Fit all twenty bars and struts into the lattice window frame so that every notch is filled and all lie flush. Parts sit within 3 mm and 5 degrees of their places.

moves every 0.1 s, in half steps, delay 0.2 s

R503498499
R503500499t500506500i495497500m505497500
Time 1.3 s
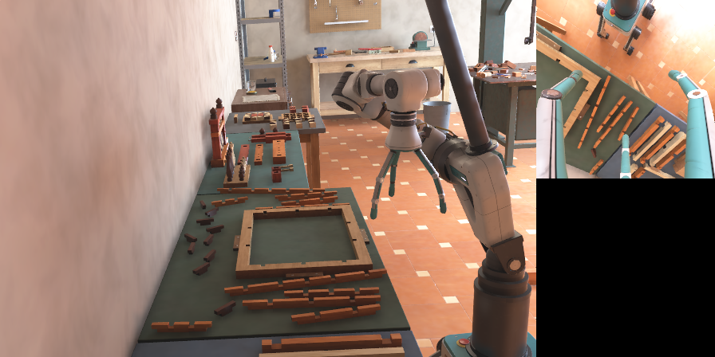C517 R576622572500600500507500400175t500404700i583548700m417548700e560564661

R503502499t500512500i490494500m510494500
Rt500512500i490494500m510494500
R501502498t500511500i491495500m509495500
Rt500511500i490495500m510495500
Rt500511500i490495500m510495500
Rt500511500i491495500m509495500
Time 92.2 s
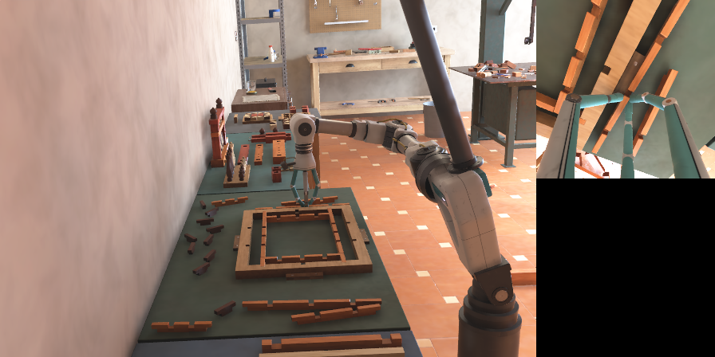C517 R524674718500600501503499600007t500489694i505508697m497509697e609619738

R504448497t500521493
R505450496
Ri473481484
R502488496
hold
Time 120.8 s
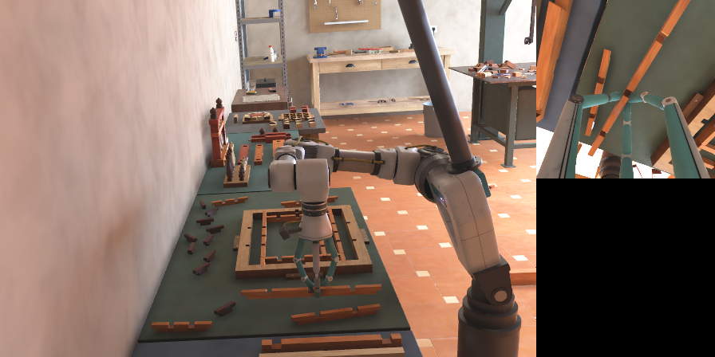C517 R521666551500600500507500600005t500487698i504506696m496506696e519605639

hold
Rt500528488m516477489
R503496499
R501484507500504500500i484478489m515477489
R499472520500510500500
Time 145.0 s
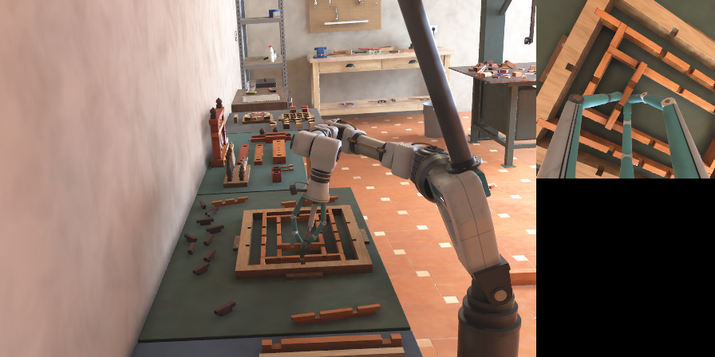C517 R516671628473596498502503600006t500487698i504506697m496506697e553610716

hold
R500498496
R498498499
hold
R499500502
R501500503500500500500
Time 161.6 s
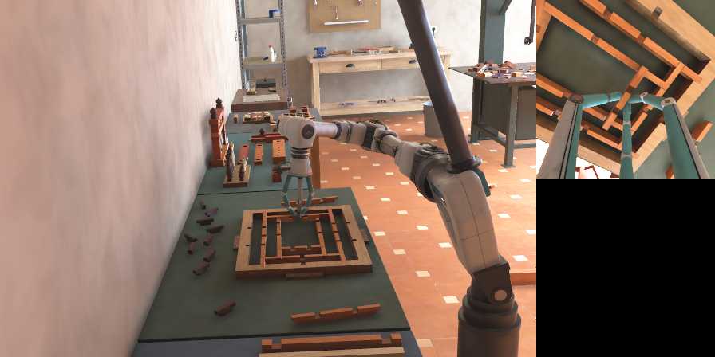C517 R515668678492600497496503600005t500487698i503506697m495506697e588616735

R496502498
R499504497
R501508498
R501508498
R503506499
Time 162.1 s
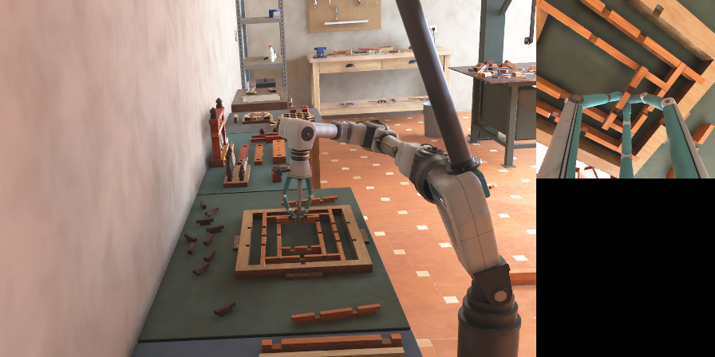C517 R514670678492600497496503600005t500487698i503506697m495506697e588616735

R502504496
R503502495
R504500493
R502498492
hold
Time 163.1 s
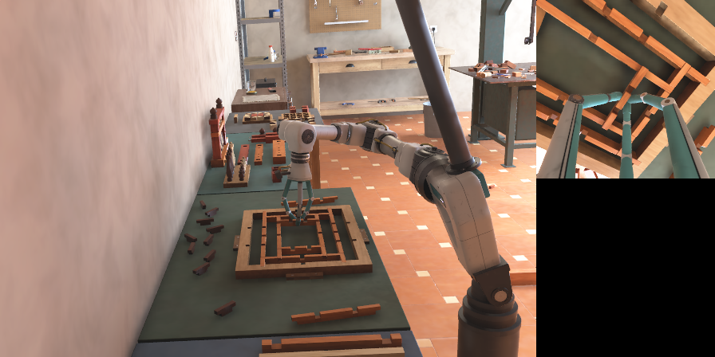C517 R514671678492600497496503600005t500487698i503506697m495506697e588616735

R502502501
R503504499
R503506499
R501506498
hold
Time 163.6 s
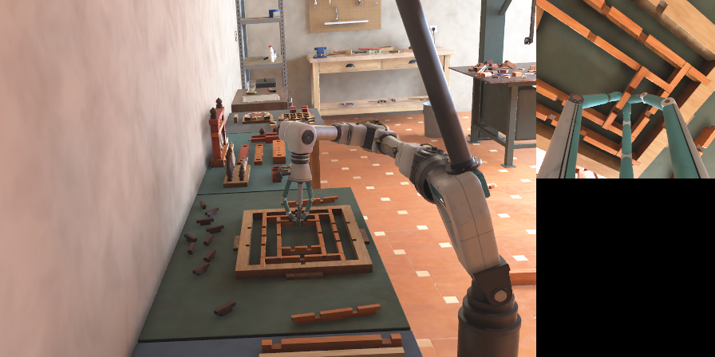C517 R515672678491600497496503600005t500487698i503506697m495506697e589617735

hold
hold
Rt500517494i485488492m516489492
Rt500506498i495496498m505496498
Rt500499500i501500500m499500500
R502498496t500499500i501501500m499501500
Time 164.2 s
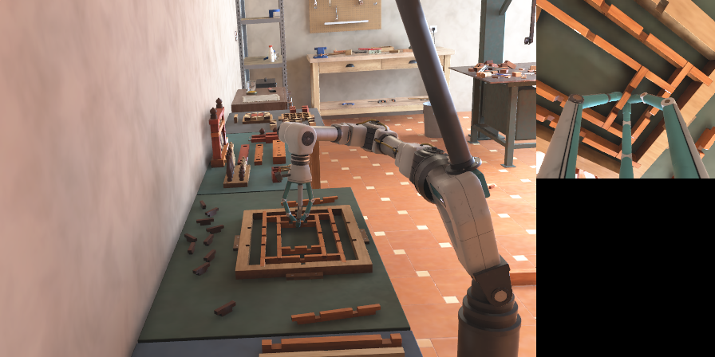C517 R514673678491600497496503600006t500486698i503506697m495506697e589617735

Rt500498500i502501500m499501500
R502498496t500498500i502501500m498501500
Rt500496500i503501500m497501500
Rt500498500
Rt500500499
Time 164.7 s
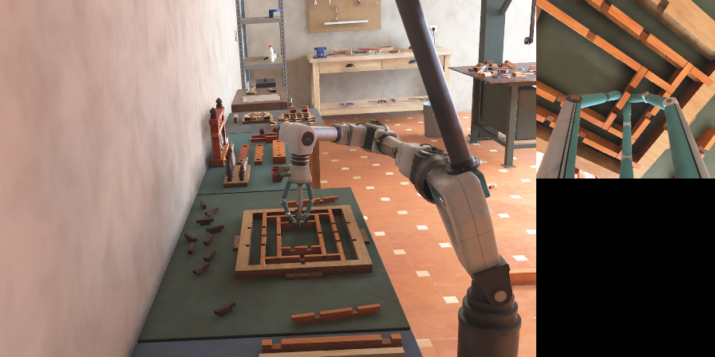C517 R514673678491600497496503600012t500483698i506508697m493508697e589617735

Rt500501500i506502501m495502501
Rt500499501i508502502m494502502
Ri508501502m494501502
Rm496501501
hold
Rt500499500i501500500m498500500
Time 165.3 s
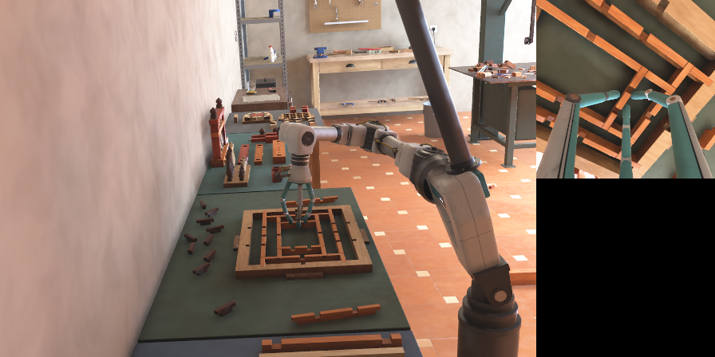C517 R514673678491600497496503600025t500480699i516510699m485510699e589617735

Ri501500500m499500500
hold
R503496499500504500500t500499500i502501500m499501500
R502496501500508500500
R502484501500510500500
R502466501
R504444506
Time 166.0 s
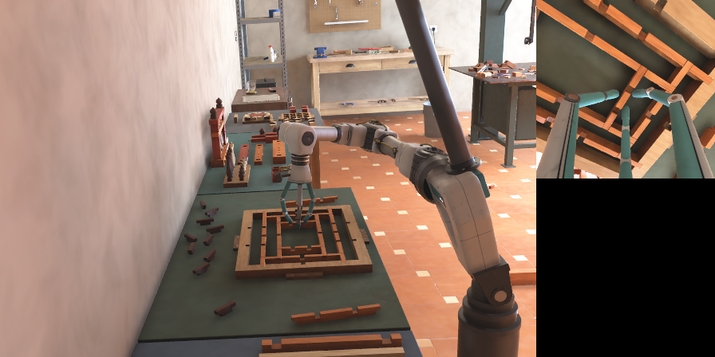C517 R514673678492600497499503600030t500479699i519511699m482511699e589617735

R509428522500498500500
R514430552501496498500
R523446588502492496500
R529466616504490497500
R534484632504488497500
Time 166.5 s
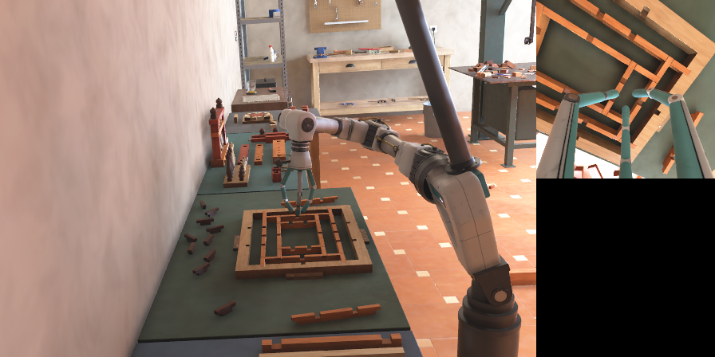C517 R516662684492600497499503600030t500479699i519511699m482511699e590615735

R536492637504488497500
R535496639504486497500
R534500636504488497500
R533502634504488497500
R530512621504488497500
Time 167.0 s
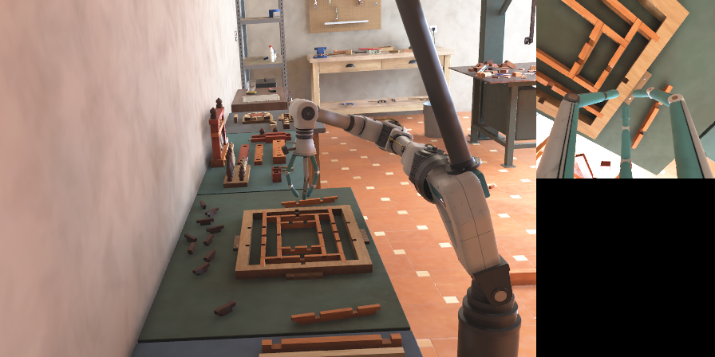C517 R523659714494600498489501599030t500479699i519511699m482511699e607619738

R527524601504490497500
R519534573
R512538542503496499500
R506530519
R504518506
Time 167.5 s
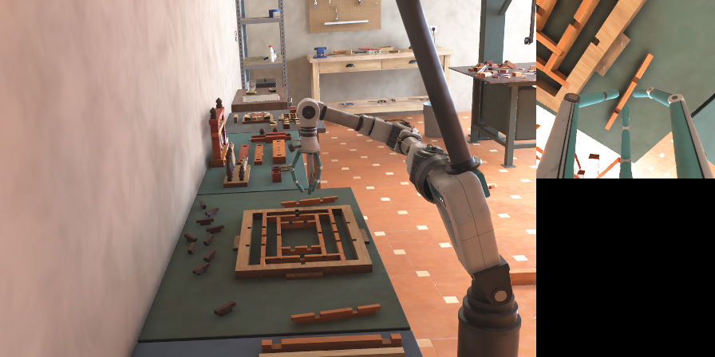C517 R527664734496600499483500599030t500479699i519511699m482511699e614620738

R503506499
hold
hold
R502514496t500499500i501501500m498500500
R502530496
R502540496t500499500
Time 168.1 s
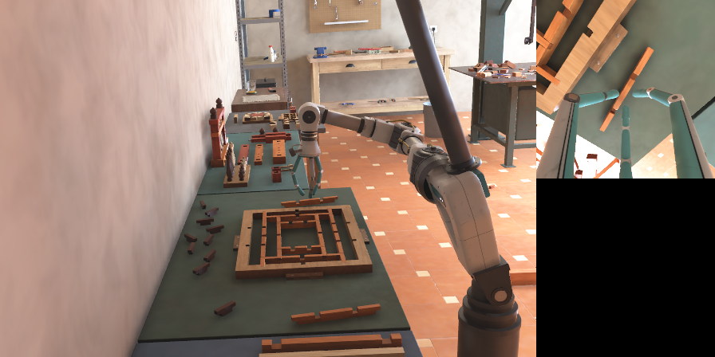C517 R528667735496600500483500598030t500479699i519511699m482511699e617621738

R503536499
R503524499
hold
hold
hold
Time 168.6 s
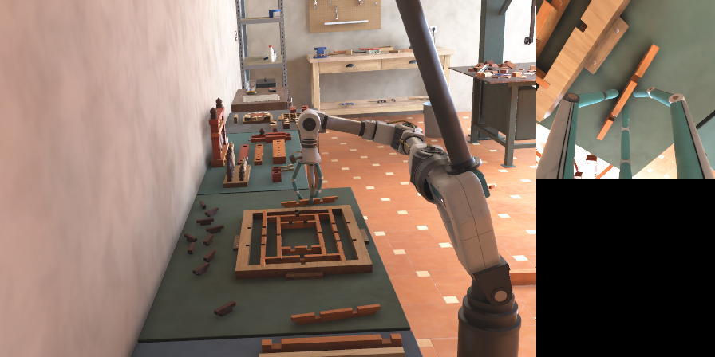C517 R528675736496600500483500599033t500477699i520512699m480511699e619621738

Rt500502500i498498500m502499500
Rt500508500i493496500m507496500
Rt500511500i490494500m510495500
Rt500511500i490494500m510495500
Rt500504499i494496498m506497498
Rt500512495i486490493m514490493
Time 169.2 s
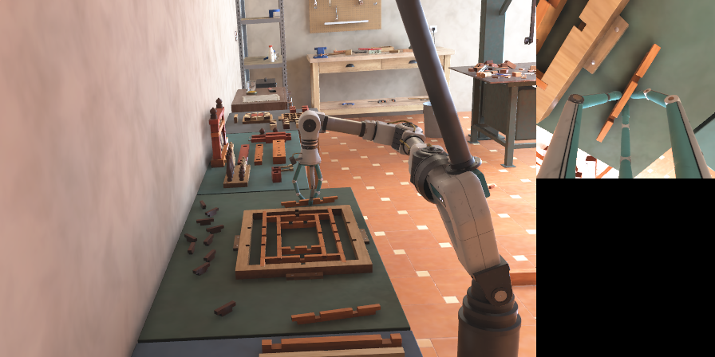C517 R528675735496600500483500599017t500485700i513508700m487508699e619621738

Rt500520491i477484487m522484488
Rt500523490
Rt500524490i480484489m521485489
Rt500523491m521484489
R501494498
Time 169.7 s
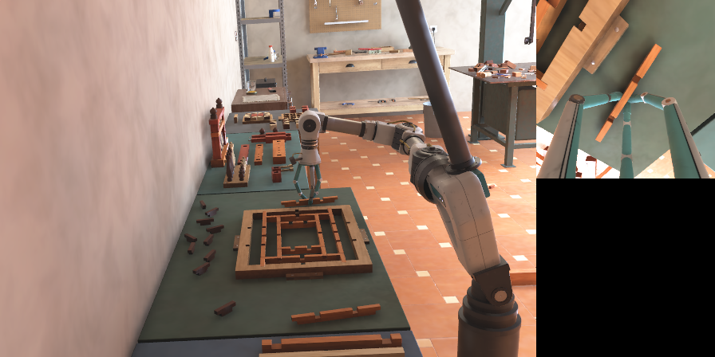C517 R528675735496600500483500598006t500487698i504507697m495507696e619621738

R501478498i481483489m520483489
R500458496
R499434488500496500500
R497420476500490500500
R490428450501478498500
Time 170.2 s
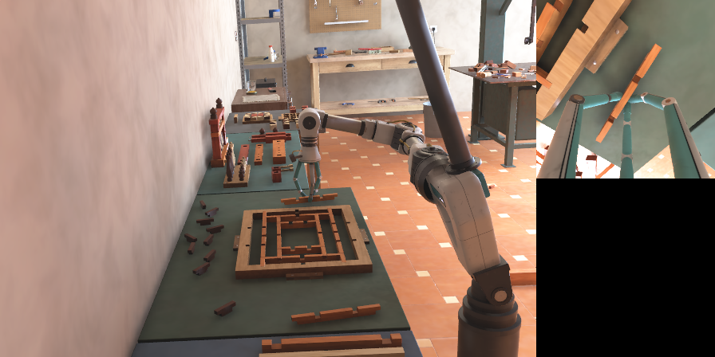C517 R528671735496600500483500598006t500487698i504507697m496507696e618621738

R485446425501466498500i481482489m519482489
R478470406501456498500
R478484399501452498500
R478492397499452497500e449490499
R478496397499452497500e448488496
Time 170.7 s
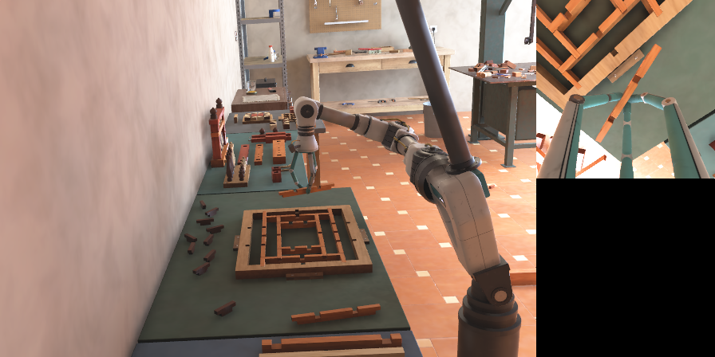C517 R525660723497600499463499593006t500487698i504506697m496506696e610619738

R478498397499452497500i482481489e445486494
R478498397499452497500e441488492
R478498397499452497500e437484491
R478496399498450499500e439486487
R478496399498452499500
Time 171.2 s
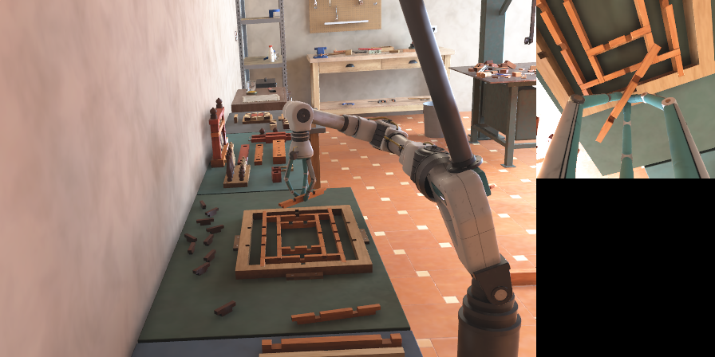C517 R519660700500600499431501572006t500487698i504506697m496506696e596616737

R478496399498452499500m518481489
R478498397496452498500
R477498396496452498500
R478498397496452498500i483480489
R478498399496452500500
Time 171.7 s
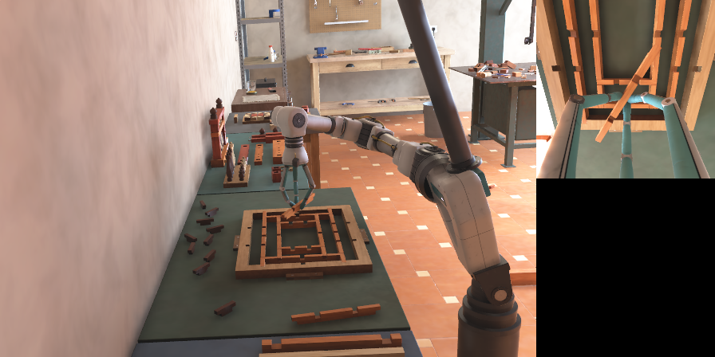C517 R515660681501600498412502547006t500487698i504506697m495506696e584614733

R478498401496452500500e430490466
R479500404496454500500e431488463
R481508414498460499500i479485489m520485489
R485518427497466501500
R492528449497476501500
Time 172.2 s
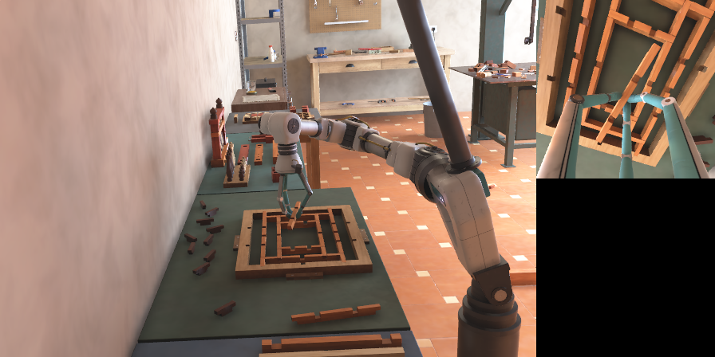C517 R510660660503600496401504514006t500487698i504506697m496506696e568611726

R496530469
R498520486500494500500
R501510494
hold
hold
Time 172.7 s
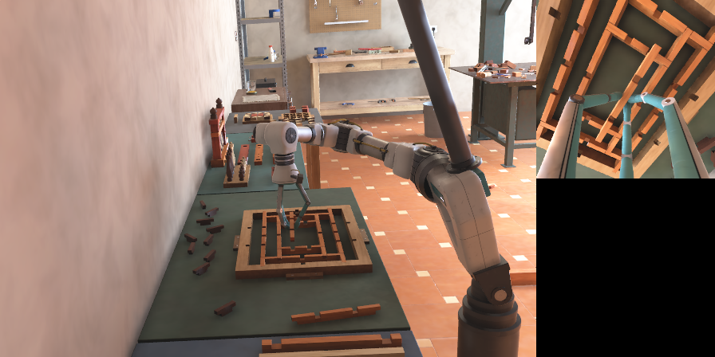C517 R508666652504600496400504501006t500487698i504506697m496506696e561612722

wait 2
R497504496500498500500
R496510495
R496516495
R496514498
R500510500
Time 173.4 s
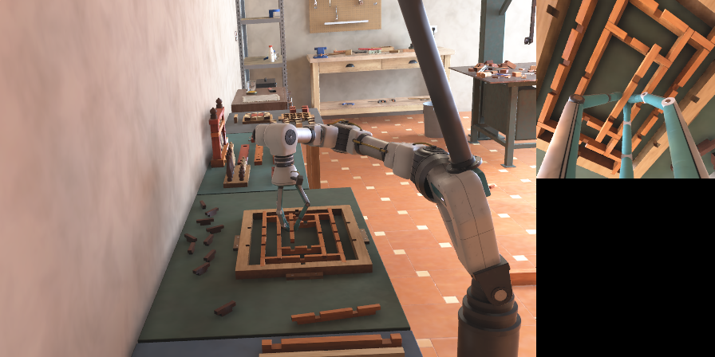C517 R508667652504600496400504500006t500487698i504506697m496506696e560613722

R501506503
R503504504i480483489
R502504501i479484489
R503504499
R501506498
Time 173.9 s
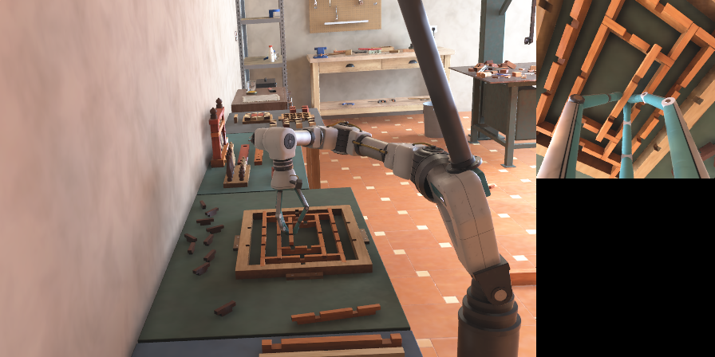C517 R507670652504600496400504500006t500487698i504506697m496506696e560614722

R502506496
R502506496
R505502496
R506500496
R508498497
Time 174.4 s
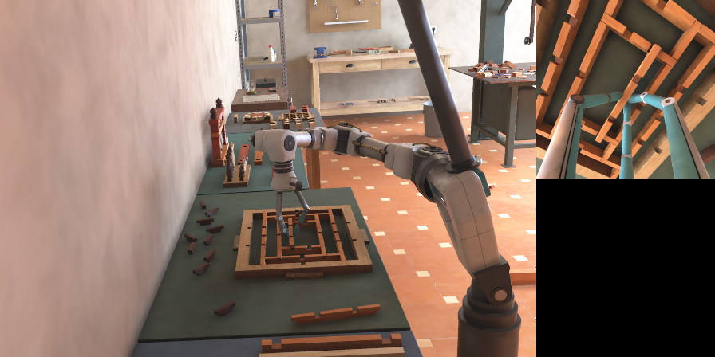C517 R507672652504600496400504500006t500487698i504506697m496506696e561614722

R508498497
R505498498
R503498499
R499498502
hold
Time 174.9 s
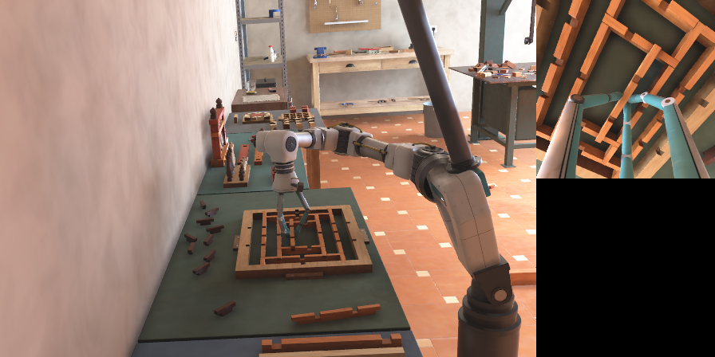C517 R508672652504600496400504500006t500487698i504506697m496506696e561615722

R497500501
R496500498
R497502496
R500504496
R502506496
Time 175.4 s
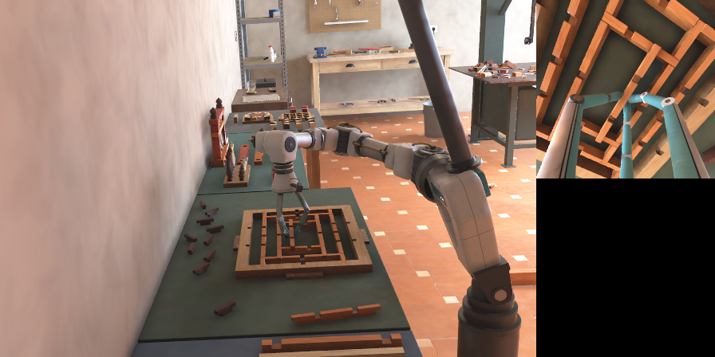C517 R508672652504600496400504500006t500487698i504506697m496506696e561615722

R504506497
hold
hold
hold
hold
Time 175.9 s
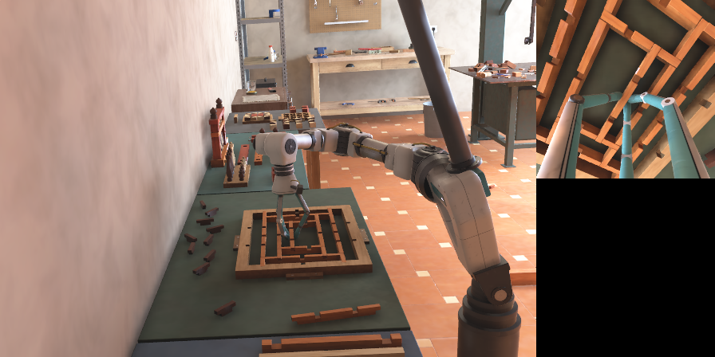C517 R508674652504600496400504500006t500487698i504506697m496506696e561615722

Rt500512496i489492495m511492495
Rt500499500i500500501m500500501
Ri501500500m499500500
Rt500499500i501500500m499501500
Rt500499500i501501499m499501499
Rt500498500i502501500m498501500
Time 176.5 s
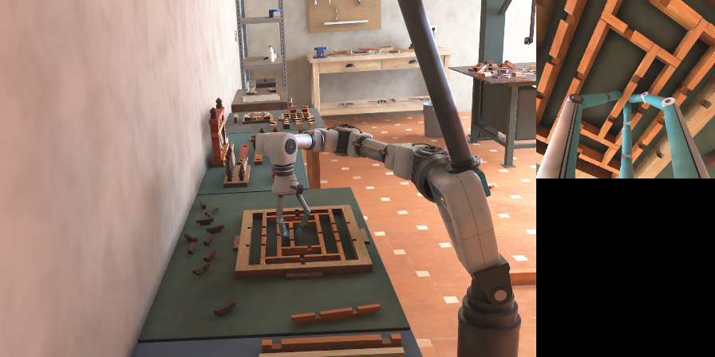C517 R508674652504600496400504500010t500485699i505507698m494507697e561615722

Rt500495500i509503501m493502501
Ri510502502m492502502
Rt500498501i509502502m492502502
Rm495501501
hold
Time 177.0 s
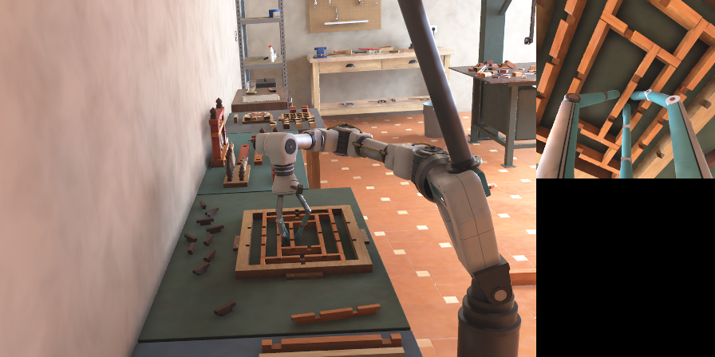C517 R508674652504600496400504500023t500480699i514510699m487510698e561615722

Ri501500500
Rt500499500m499500501
hold
Rm499500500
hold
Rt500499500i501500500m499500500
R501498498
R499492497500502500500i501500500
R499476497
R500456496
R504434484500506500500
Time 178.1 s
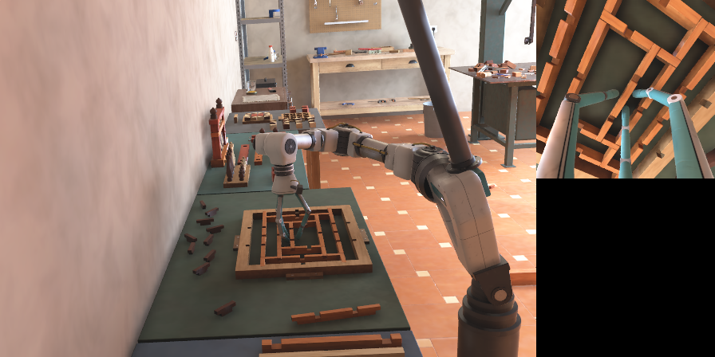C517 R507673652504600496400504500030t500478700i518511699m482511700e561615722

R509424464501512498500e478466482
R516436429503524499500
R522454395504536500500
R527476372504544500500
R530488362503548499500
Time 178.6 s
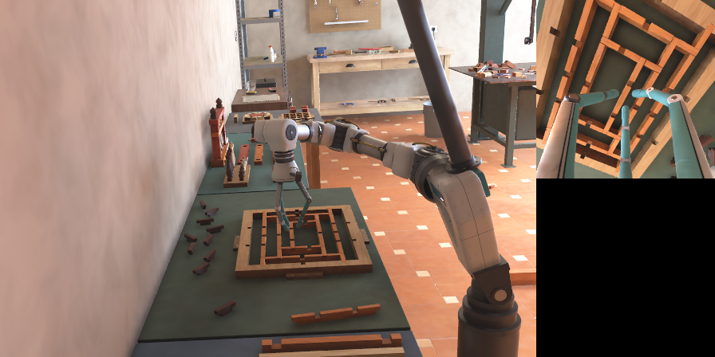C517 R509661645504600496401504509030t500478700i518511699m482511700e557610719

R531494361503550499500e426476420
R529496360502550501500e429472414
R532498359502550501500e433468407
R532500359502550501500
R531500361502550501500
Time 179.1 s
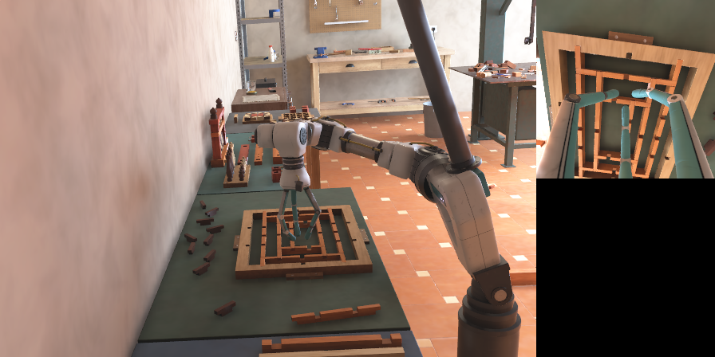C517 R514659617503600498410504542030t500478700i518511699m482511700e541604703

R531498361502550501500
R531498361502550501500
R531498361502550501500e457474377
R529498360502550501500e467468375
R531498361501550503500
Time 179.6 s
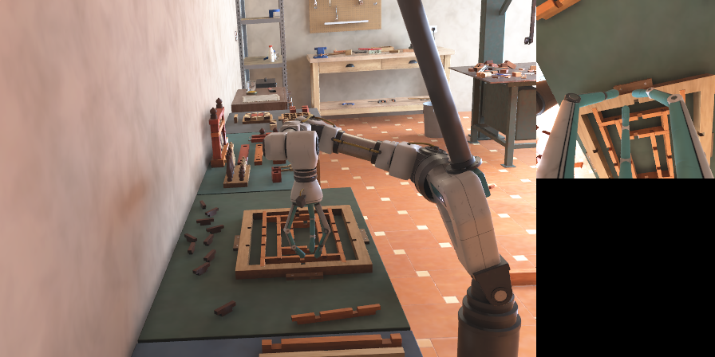C517 R521659585502600499433502574030t500478700i518511699m482511700e526596674

R529498360501550503500
R531498361499550502500
R530502362499548502500
R529506369499546502500
R526520388501540503500
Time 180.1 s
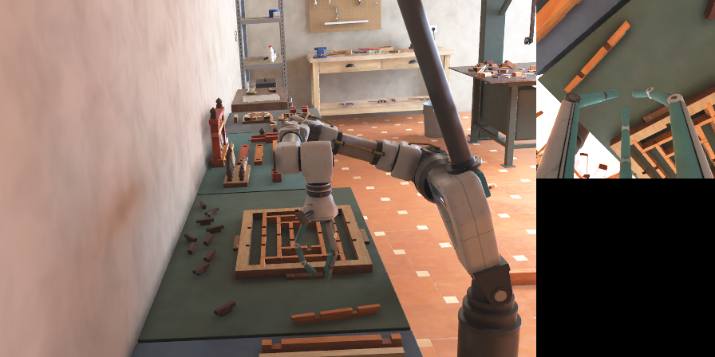C517 R526659557501600500463500593030t500478700i518511699m482511700e522590645

R520532409499532502500
R514540442499522502500
R507538468
R505526487
hold
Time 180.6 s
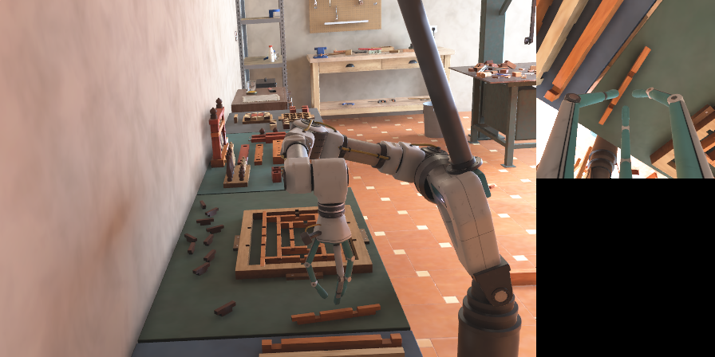C517 R530665540500600500484500599030t500478700i518511699m482511700e523591629

hold
hold
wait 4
R502500501
hold
hold
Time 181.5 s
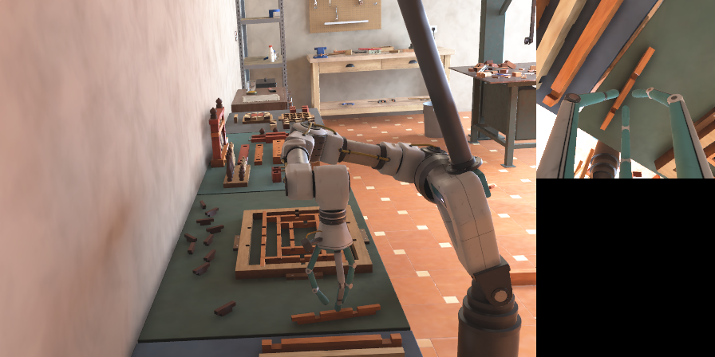C517 R530667539500600500484500599030t500478700i518511699m482511700e523592627

R503498499
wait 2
R503514499t500499500i502501500m499501500
R502530496
R502542496e495518497
R502538496
